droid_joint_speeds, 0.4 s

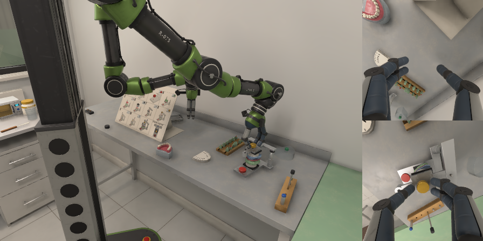R joints -13 43 35 0 -113 0, 625 -91 130, 8 2 -100, 97 23 8, 31, tips 0 -24 146, 12 24 147, -12 23 147. L joints -11 -6 110 -40 -95 -105, 440 224 161, 0 0 -100, 34 94 0, 56, tips 0 37 146, 12 -36 146, -12 -36 147. Torso joints 826. Base. Camera 111 -877 639, 22 88 -41, 97 -24 0

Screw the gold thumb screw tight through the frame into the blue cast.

[-0.14, -0.29, 0.52, -0.98, 0.38, -1.97, 0.75, 0.000, 0.000, 0.000, 0.000, 0.000, 0.000, 0.000, 0.000, 0.000, 0.00, 0.00, 0.00, 0.00, 0.00, 0.00, 0.55, 0.000, 0.000, 0.000, 0.000, 0.000, 0.000, 0.000, 0.000, 0.000, 0.000, 0.000, 0.000, 0.000]
